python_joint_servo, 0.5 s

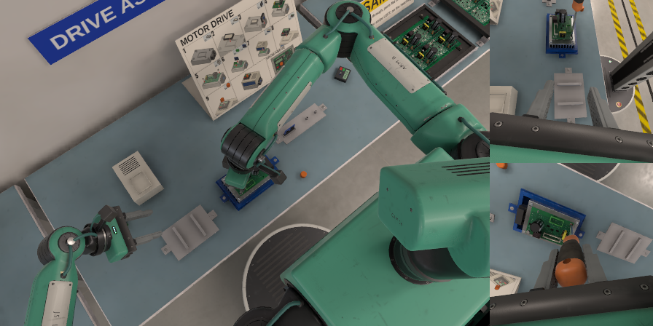R joints 86 10 -92 117 -95 89 -106, 387 63 211, 0 1 -100, -53 85 1, 32. L joints 60 83 -71 116 -52 67 -81, 426 312 223, -13 -72 -68, -98 18 -1, 48. Torso joints 734. Base. Camera 174 228 1064, 27 -22 -94, -62 -79 1
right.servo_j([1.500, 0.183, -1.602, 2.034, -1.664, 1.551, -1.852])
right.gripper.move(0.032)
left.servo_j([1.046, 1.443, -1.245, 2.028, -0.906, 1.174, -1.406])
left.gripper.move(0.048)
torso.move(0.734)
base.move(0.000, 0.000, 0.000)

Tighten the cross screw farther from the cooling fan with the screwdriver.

right.servo_j([1.514, 0.187, -1.632, 2.033, -1.667, 1.519, -2.660])
right.gripper.move(0.012)
left.servo_j([1.045, 1.443, -1.246, 2.027, -0.906, 1.174, -1.407])
